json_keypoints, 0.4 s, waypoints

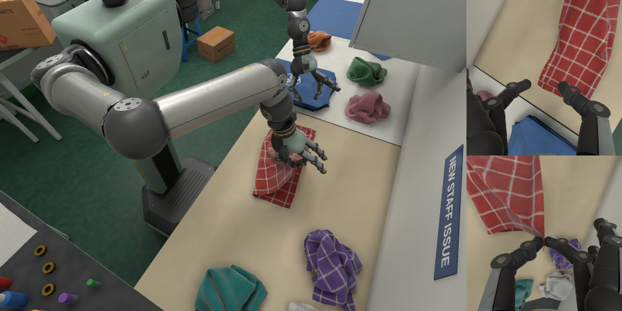R 625 -25 969, 33 9 -94, 91 25 34, 0, tips 0 -10 143, 23 78 145, 0 7 144, -23 77 145. L 556 278 964, 44 -39 -81, -87 -41 -27, 40, tips 0 30 145, 23 -102 129, 0 -28 146, -23 -100 131. Base. Camera 689 -464 1592, -32 49 -81, 87 49 -4
{"right": {"points": [586.1, -36.0, 1082.0, 616.1, -27.4, 965.6, 634.2, -22.5, 972.4], "thumb": [0.0, -9.7, 143.0], "index": [23.0, 78.2, 145.0], "middle": [0.0, 6.6, 143.7], "ring": [-23.0, 77.3, 145.1]}, "left": {"points": [503.6, 324.2, 1061.4, 529.9, 265.6, 955.8, 581.7, 290.1, 971.9], "thumb": [0.0, 29.7, 145.4], "index": [23.0, -102.3, 129.1], "middle": [0.0, -27.5, 146.4], "ring": [-23.0, -100.2, 131.4]}, "base": [0.0, 0.0, 0.000]}

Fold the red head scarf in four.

{"right": {"points": [572.1, -31.5, 1135.3, 612.6, -18.0, 1022.7, 630.0, -12.5, 1031.4], "thumb": [0.0, 8.5, 133.0], "index": [23.0, 78.4, 144.6], "middle": [0.0, -19.8, 127.7], "ring": [-23.0, 77.4, 145.1]}, "left": {"points": [493.4, 322.5, 1069.3, 529.4, 254.7, 972.4, 578.4, 285.3, 987.6], "thumb": [0.0, 29.7, 145.5], "index": [23.0, -102.8, 129.8], "middle": [0.0, -27.9, 146.5], "ring": [-23.0, -103.5, 128.1]}, "base": [-0.1, 0.0, 0.000]}
